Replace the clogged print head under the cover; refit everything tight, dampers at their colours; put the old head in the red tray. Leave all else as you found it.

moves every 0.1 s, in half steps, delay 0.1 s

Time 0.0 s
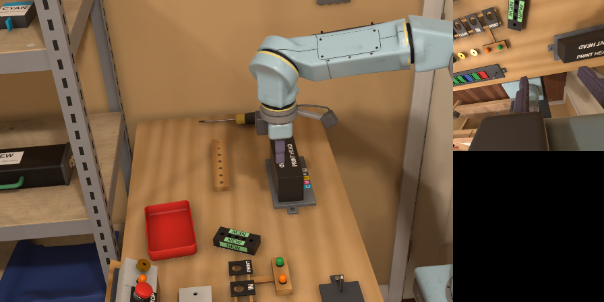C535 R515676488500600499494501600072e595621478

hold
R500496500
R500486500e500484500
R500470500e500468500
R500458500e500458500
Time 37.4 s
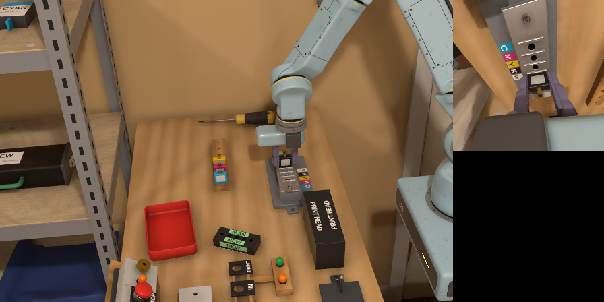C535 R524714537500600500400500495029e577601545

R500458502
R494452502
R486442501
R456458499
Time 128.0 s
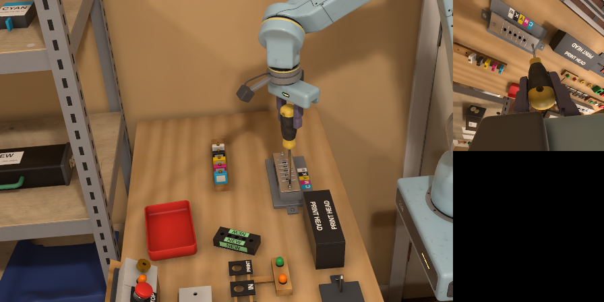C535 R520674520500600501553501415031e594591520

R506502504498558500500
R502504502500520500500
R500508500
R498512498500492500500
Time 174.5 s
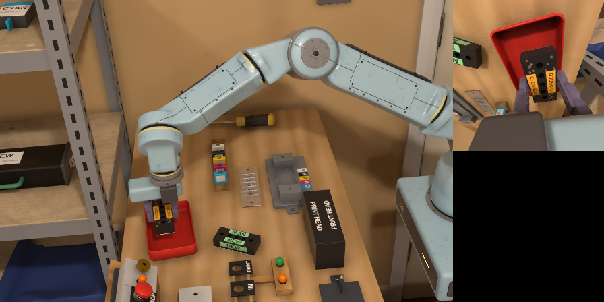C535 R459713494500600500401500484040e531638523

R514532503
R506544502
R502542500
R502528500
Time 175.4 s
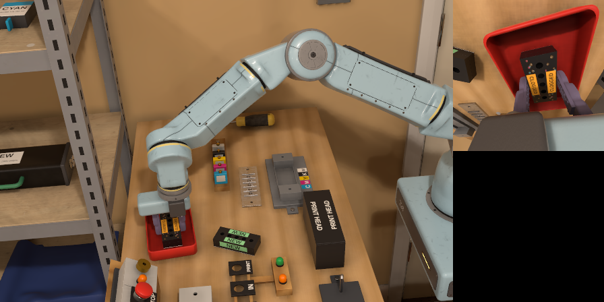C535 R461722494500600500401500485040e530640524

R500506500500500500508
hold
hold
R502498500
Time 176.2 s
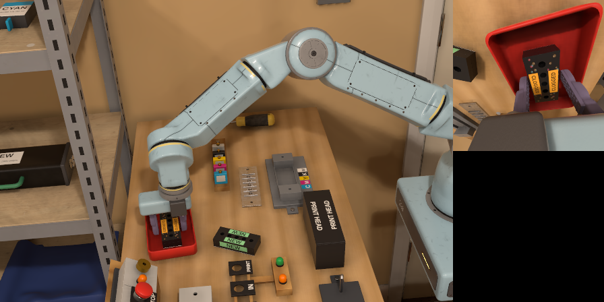C535 R462721495500600500401500485048e531639525

R504456498
R514460493500522500500
R525476484500560500500
R533488478500584500503
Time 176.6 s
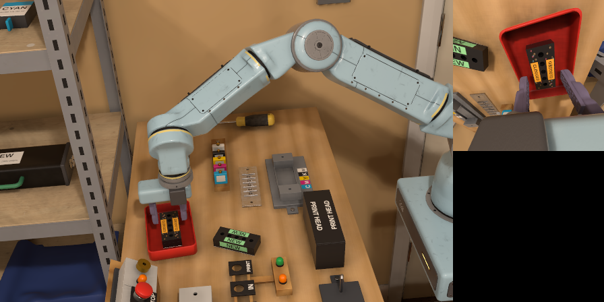C535 R464713493500600500400500497048e535633524

R538494474500590500500
R540496473500592500500
R540496473500592500500
R540498473500594500500
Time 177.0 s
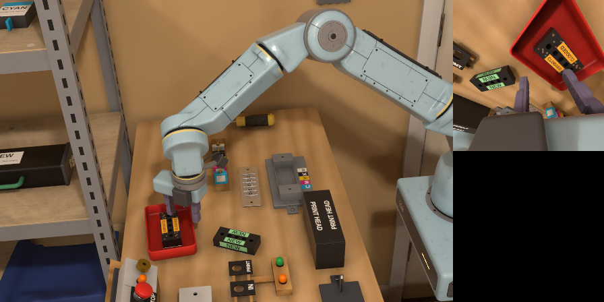C535 R473712488500600500421500561051e540625518

R540498473500594500500
R542496471500594500500
R542496473500592500500
R541500475500592498500e526476468
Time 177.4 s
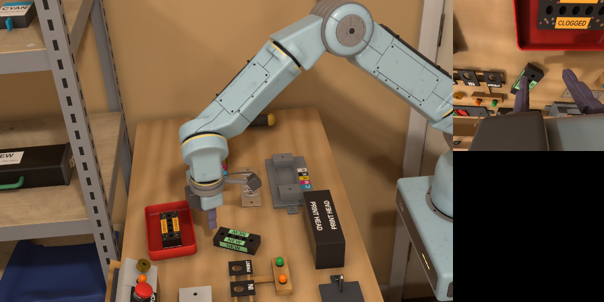C535 R482711482500600500479500598051e547619509

R535502478500588498500e522482471
R525506482500568500500e516488475
R517514487500536500500
R508516496
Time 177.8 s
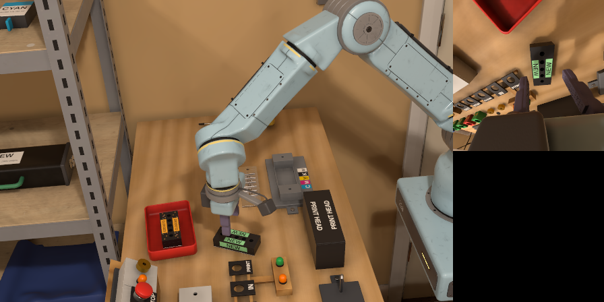C535 R488712477500600500535500594051e550616504

hold
hold
hold
hold
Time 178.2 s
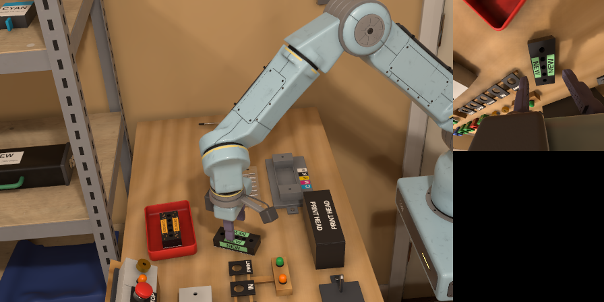C535 R489714477500600500536500593051e550616504

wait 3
R498526504500502500500
R499550508500504500500
R501550510
R505534510
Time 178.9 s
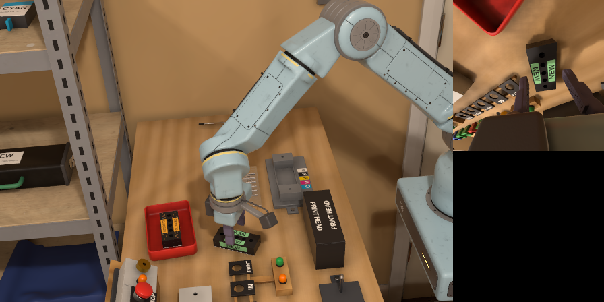C535 R489720478500600500538500593051e547620504

R502518508
hold
R500500500
R500498500500500500460
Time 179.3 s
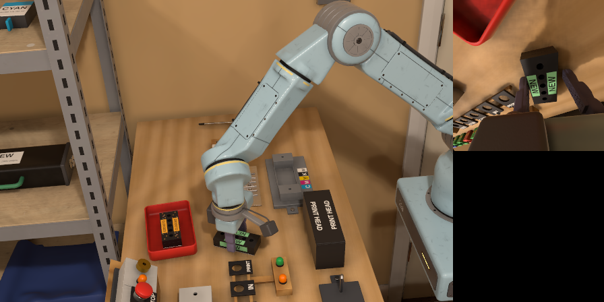C535 R489724479500600500538500593051e546620504

R500498500500500500460
R500500500500500500460
R500500500500500500460
R500500500500500500490
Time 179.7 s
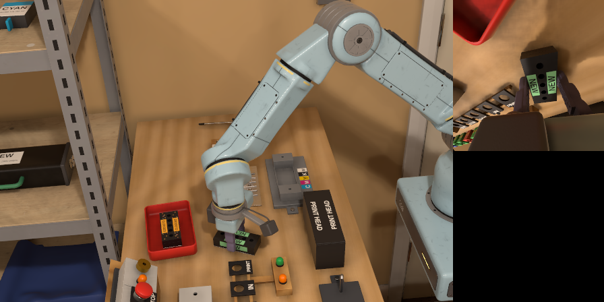C535 R489724479500600500538500593040e546620504

R500500500500500500490
R500500500500500500490
hold
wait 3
R500480500
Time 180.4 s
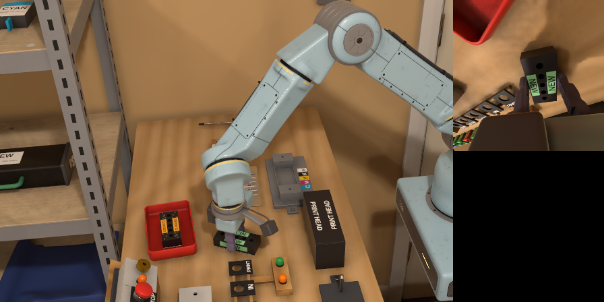C535 R489724479500600500538500593040e546620504

R500458500
R502436504
R509432511500494500500
R524450537500462500500
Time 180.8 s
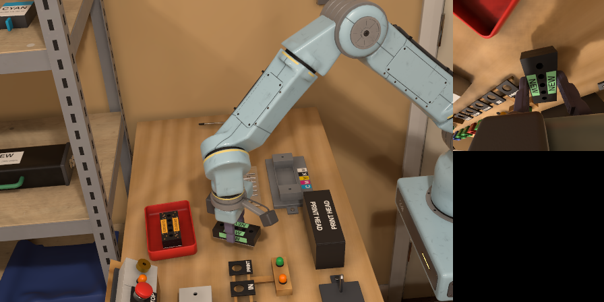C535 R490712480500600500536500593040e552614506

R542474561500430500500
R551490577500414498500
R555496581502412498500
R555498583500412500500
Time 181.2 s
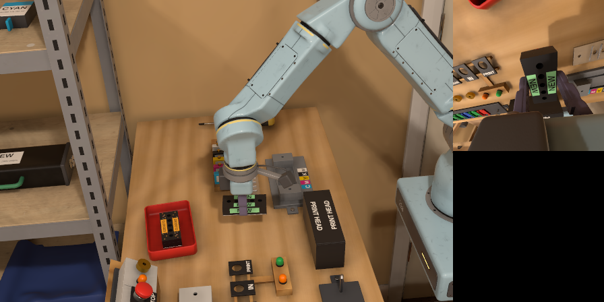C535 R499708494500600500486500599040e559607519

R557498585500410500500
R555498583500412500500
R555498581500412500500
R555498583500412500500
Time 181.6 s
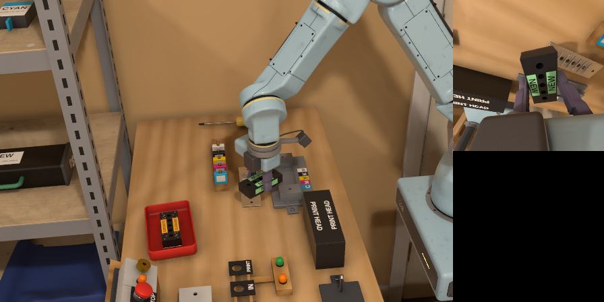C535 R511708512500600500428500569040e569602532

R553498581500414500500e548486559
R549502573500416500500
R546508569500418500500
R533520546500446500500
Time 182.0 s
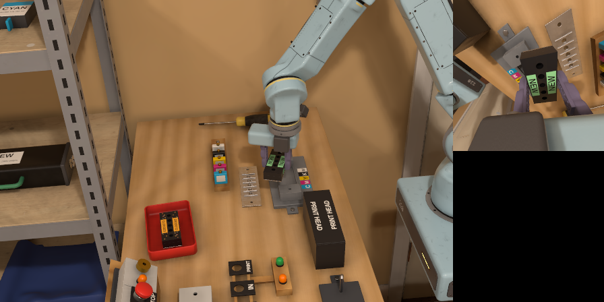C535 R522709529500600500401500511040e579600544

R515530521500480500500
R504524508
hold
R500500500
